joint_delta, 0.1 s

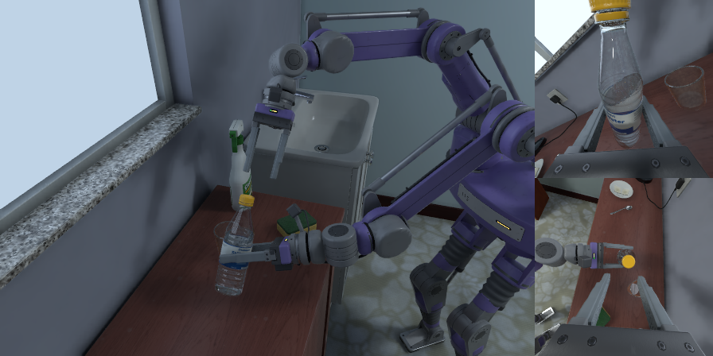R joints -3 38 79 25 57 119, 715 -57 271, 43 38 -82, 79 -60 13, 50. L joints -5 56 121 77 21 70, 815 12 118, 88 -44 -19, -47 -74 -47, 55. Torso joints 299. Camera 939 615 728, -28 -78 -56, -94 35 -2

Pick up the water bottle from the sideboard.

R500499501500500500500 L494495517543490417494
